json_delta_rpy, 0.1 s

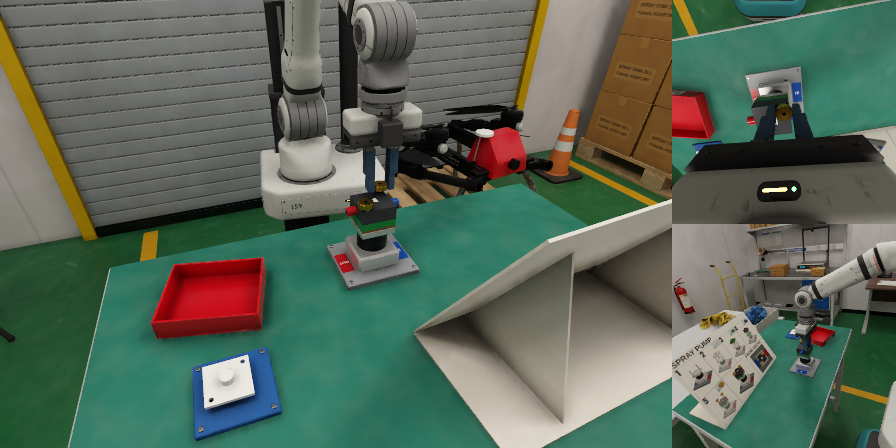R 511 85 144, 1 0 -100, -9 100 0, 23. Camera 1066 -76 445, -82 13 -55, 17 99 -3

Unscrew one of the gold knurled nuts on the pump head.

{"arm": {"position": {"x": -0.1, "y": -0.4, "z": 0.1}, "rotation": {"roll": 0.0, "pitch": 0.0, "yaw": 11.9}, "grip": 0.14}}
